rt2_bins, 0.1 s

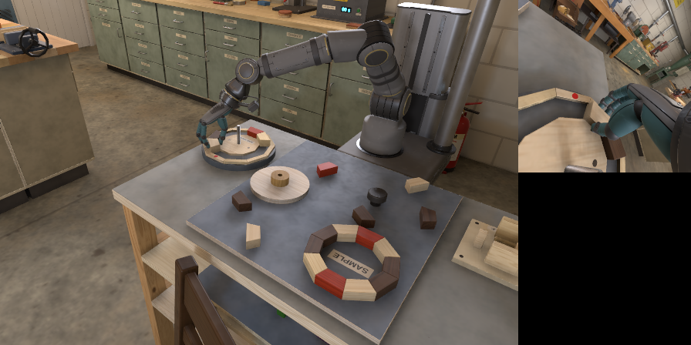R 502 -313 39, 1 0 -100, 82 -57 1, 22, tips 12 21 104, 21 56 105, 3 56 105. Base. Camera 1136 350 535, -66 -52 -55, -63 78 1

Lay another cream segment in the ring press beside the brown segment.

0 128 128 128 128 128 128 184 128 124 129 129 131 128 128 129 128 128 128 128
